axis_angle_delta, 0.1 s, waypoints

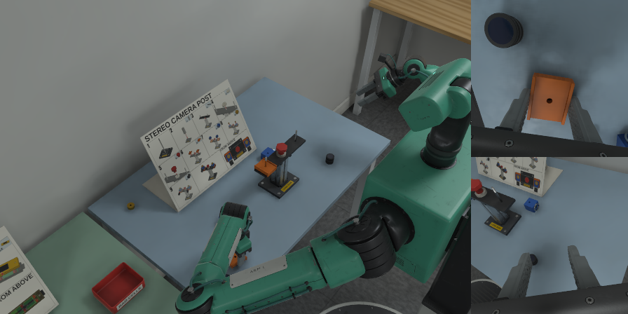R 472 -445 257, 59 45 -67, 61 -79 0, 48. L 474 230 24, 0 -1 -100, 97 -25 0, 48. Base. Camera -154 943 1444, 46 -53 -71, -75 -66 0

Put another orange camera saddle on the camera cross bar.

right position: 0.0 0.0 0.0
left position: -0.5 -0.6 2.3; rotation: 0.98 -0.12 0.13 0.4; gripper: 3.8
base: 0.0 0.0 0.0
